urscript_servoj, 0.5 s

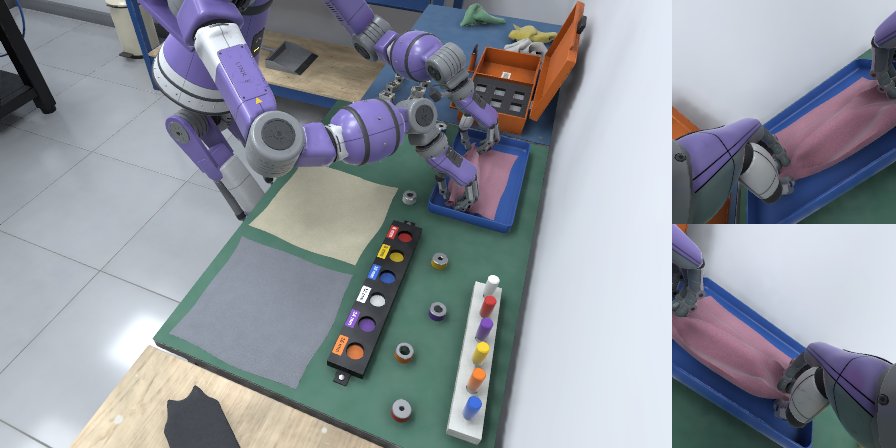R joints 76 35 -69 93 25 -67 61, 580 -118 19, 2 0 -100, 100 0 2, 14, tips 16 36 122, 21 63 124, 4 66 124, -12 64 122. L joints 58 16 -39 90 10 -75 38, 586 81 20, 2 -1 -100, -100 0 -2, 15, tips 16 -35 122, 21 -63 124, 4 -67 124, -13 -64 122. Torso joints 437. Base. Camera 635 -907 731, -27 63 -73, 92 39 0
servoj([1.3182, 0.6041, -1.1999, 1.6304, 0.4411, -1.1671, 1.0585]) # right
rq_move(218) # right
set_thumb([0.016, 0.036, 0.122]) # right
set_index([0.021, 0.063, 0.124]) # right
set_middle([0.004, 0.066, 0.124]) # right
set_ring([-0.012, 0.064, 0.122]) # right
servoj([1.0098, 0.2846, -0.6741, 1.5755, 0.1677, -1.3159, 0.6684]) # left
rq_move(216) # left
set_thumb([0.016, -0.035, 0.122]) # left
set_index([0.021, -0.063, 0.124]) # left
set_middle([0.004, -0.067, 0.124]) # left
set_ring([-0.013, -0.064, 0.122]) # left
set_torso([0.437])
set_base([0.000, 0.000, 0.0000])

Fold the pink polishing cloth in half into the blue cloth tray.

servoj([1.3128, 0.6103, -1.1996, 1.6450, 0.4385, -1.1730, 1.0639]) # right
rq_move(238) # right
set_thumb([0.016, 0.040, 0.121]) # right
set_index([0.021, 0.060, 0.124]) # right
set_middle([0.004, 0.062, 0.124]) # right
set_ring([-0.012, 0.060, 0.122]) # right
servoj([1.0046, 0.2870, -0.6754, 1.5874, 0.1683, -1.3311, 0.6688]) # left
rq_move(255) # left
set_thumb([0.016, -0.040, 0.121]) # left
set_index([0.021, -0.060, 0.124]) # left
set_middle([0.004, -0.062, 0.124]) # left
set_ring([-0.013, -0.060, 0.122]) # left
